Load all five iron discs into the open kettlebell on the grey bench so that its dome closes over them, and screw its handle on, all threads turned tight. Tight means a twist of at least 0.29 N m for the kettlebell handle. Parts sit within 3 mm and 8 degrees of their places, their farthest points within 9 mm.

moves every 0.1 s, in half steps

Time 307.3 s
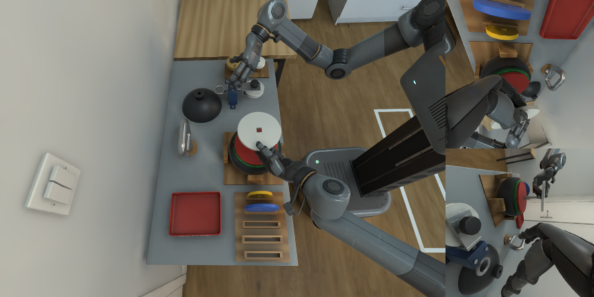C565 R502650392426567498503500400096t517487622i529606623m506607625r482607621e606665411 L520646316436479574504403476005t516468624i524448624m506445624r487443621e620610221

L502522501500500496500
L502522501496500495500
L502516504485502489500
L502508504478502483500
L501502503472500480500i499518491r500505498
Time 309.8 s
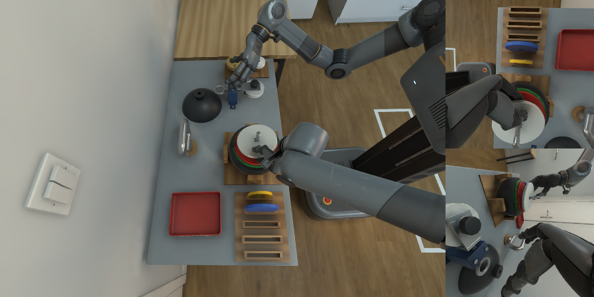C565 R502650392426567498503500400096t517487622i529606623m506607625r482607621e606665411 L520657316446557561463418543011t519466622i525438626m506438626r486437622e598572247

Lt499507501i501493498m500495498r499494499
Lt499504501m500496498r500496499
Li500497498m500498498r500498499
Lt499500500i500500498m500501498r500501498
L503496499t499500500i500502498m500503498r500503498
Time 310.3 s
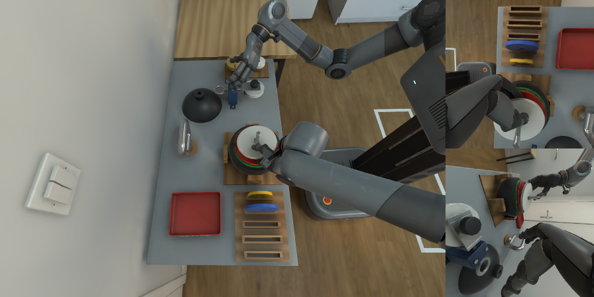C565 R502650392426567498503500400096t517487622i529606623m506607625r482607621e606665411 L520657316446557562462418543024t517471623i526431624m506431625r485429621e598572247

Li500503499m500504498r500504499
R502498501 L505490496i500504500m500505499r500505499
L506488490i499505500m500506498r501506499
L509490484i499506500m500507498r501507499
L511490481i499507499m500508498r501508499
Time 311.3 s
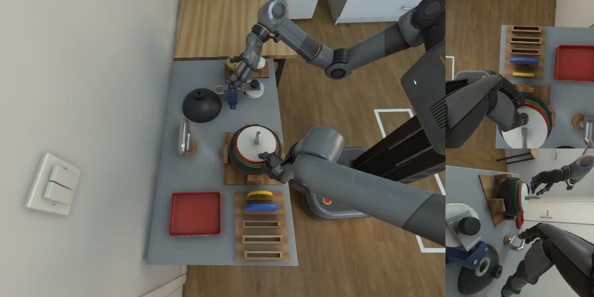C565 R503650392425567498503500400096t517487622i529606623m506607625r482607621e606665411 L524654306444562555467422553017t517472623i525437624m506440623r486438620e604568243

L514498460452506512500m500497501r500498501e503462527
R499500502 L511506456444508517500m500495501r500497501e496470532
L512514451441508519500r500497501e488482533
L512520451438506520500m500498501e479488541
L511522449438506520500e474496543
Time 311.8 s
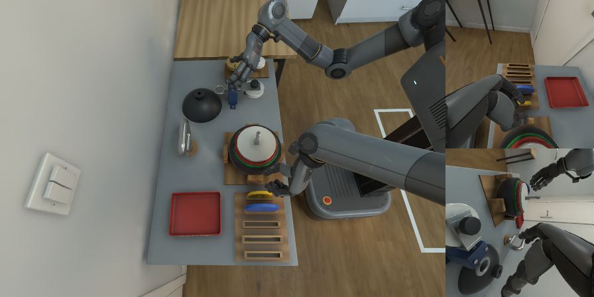C565 R503650392425567498503500400096t517487622i529606623m506607625r482607621e606665411 L527656293436573524483456588020t517471623i525435625m506435624r486435621e602561251

R500500500 L510520450438506520500e471498548
L512516451439506518500e467506550
L510510458444506517500e468516540
L509508464453504515500e471518534
L507508472466504511500e478514527
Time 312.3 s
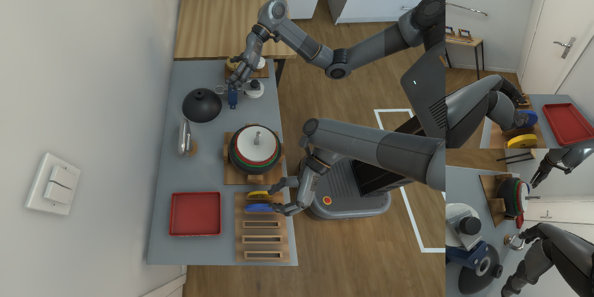C565 R503650392426567498503500400096t517487622i529606623m506607625r482607621e606665411 L528659281425566494492500600020t517471623i525435625m506435625r486435621e595563262

L503504483480502507500e486512513
L502502492489500503500e492512502
Le497504501
hold
hold
hold
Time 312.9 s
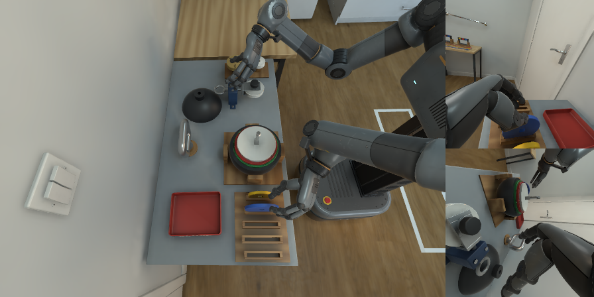C565 R502650392426567498503500400096t517487622i529606623m506607625r482607621e606665411 L529659279424564490493507600020t517471623i525435625m506435625r486435621e593565263

hold
hold
L500502500
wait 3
L497506498
L495514497
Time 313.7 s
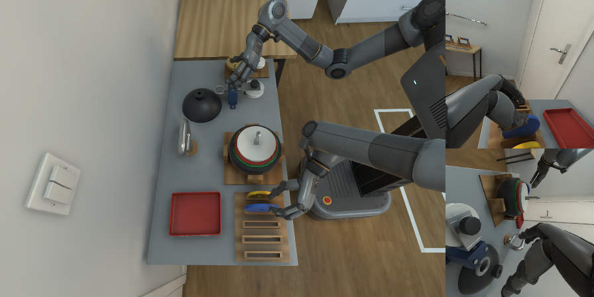C565 R503650392425567498503500400096t517487622i529606623m506607625r482607621e606665411 L528660279424564490493507600020t517471623i525435625m506435625r486435621e592566263

L490526497
L483534497
L482536499
L484534500
L489526499
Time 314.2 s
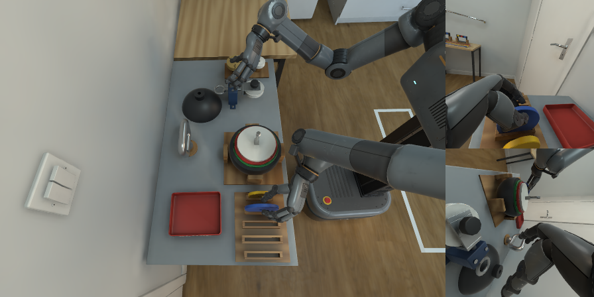C565 R502650392426567498503500400096t517487622i529606623m506607625r482607621e606665411 L524669279424564490493507600020t517471623i525435625m506435625r486435621e588572266

L494516499
hold
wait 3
L500500500t500498500i500502500m500503500r500502500
Lt500496500i500504500m500506500r500504500
Lt500496500i500505500r500504500
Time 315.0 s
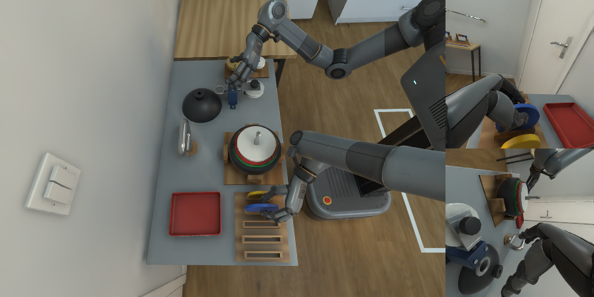C565 R502650392426567498503500400096t517487622i529606623m506607625r482607621e606665411 L524670278424564490493507600016t517470623i525437625m506438625r486437621e587574266

Lt500496500i500505500m500506499r500504500
Lt500496500i500505500m500506500r500504500
Lt500496500i500505500m500505500r500505500
Lt500501500i500505500m500499500r500505500
Li499505500m500499499r500505500
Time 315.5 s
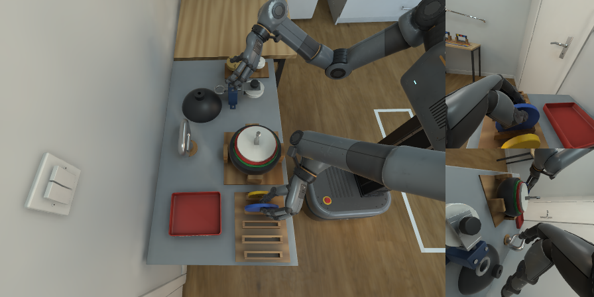C565 R503650392425567498503500400096t517487622i529606623m506607625r482607621e606665411 L524670278424564490493507600008t517468624i524444625m506443625r487443621e587574266

Lt501492498i500503499m500504499r500501500
Lt502476492i499510495m500509497r500503499
Lt504464484i499516491m500512495r500505498
Lt505463482i498519490m500512494
hold
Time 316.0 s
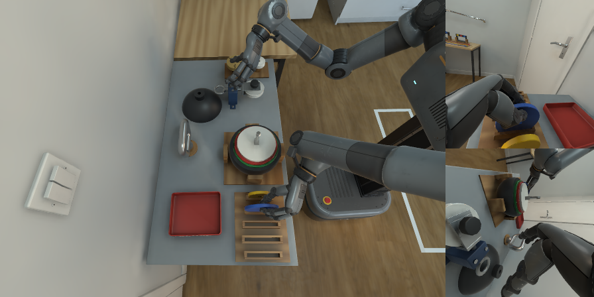C565 R502650392426567498503500400096t517487622i529606623m506607625r482607621e606665411 L524670278424564490493507600004t516465623i524445624m506445625r487444621e587574266

L500494500r500506497
L500488500m500513494
L499470502
L501450503
L504432505506500501500
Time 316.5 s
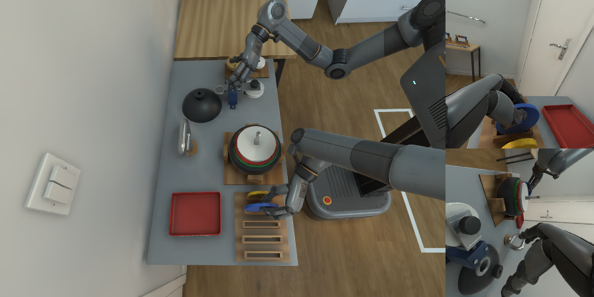C565 R502650392426567498503500400096t517487622i529606623m506607625r482607621e606665411 L523665278424564490493507600004t516465623i524445624m506445625r487444621e589570265

L503424506511502501500
L501428510522504501500r500504498
L500440512534504501500
L499454518546504501500e553480438
L500466521553506500500e555494435
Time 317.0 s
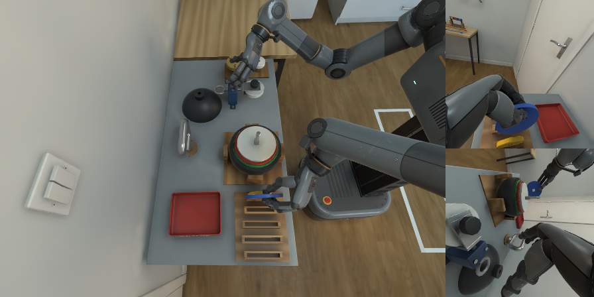C565 R502650392426567498503500400096t517487622i529606623m506607625r482607621e606665411 L523649282424564509496482598004t516465623i524445624m506445625r487444620e602561252

L498472524557508500500e557506429
L498474524559508501500e556518430
L499476522562508501500e555524435
L500478525562508501500
L499476527562508501500
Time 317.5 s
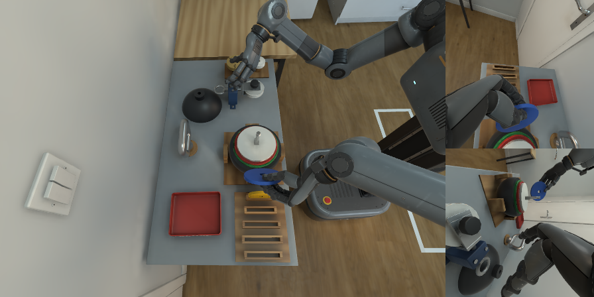C565 R502650392426567498503500400096t517487622i529606623m506607625r482607621e606665411 L522643290426549546501433574004t516465623i524446624m506445625r487444620e616565235

L499478527560508500500
L497478526559508501500
L499480527562508501500
L499478527564510502500
L499478527561508502500t507464482i499518492m500513493
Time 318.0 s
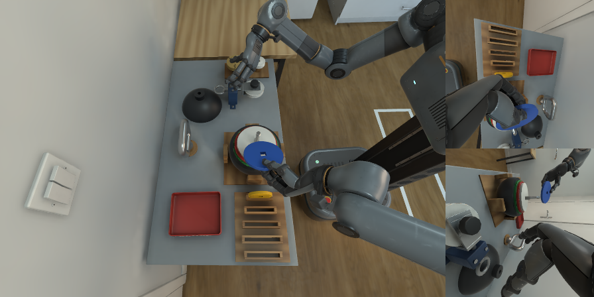C565 R502650392426567498503500400096t517487622i529606623m506607625r482607621e606665411 L522636299430516570505404527004t516466623i524446624m506445625r487444621e625577225

L497484530556506502500
L495494536549506503500
L496510544538504501500
L497522554527504501500
L498528556515502502500
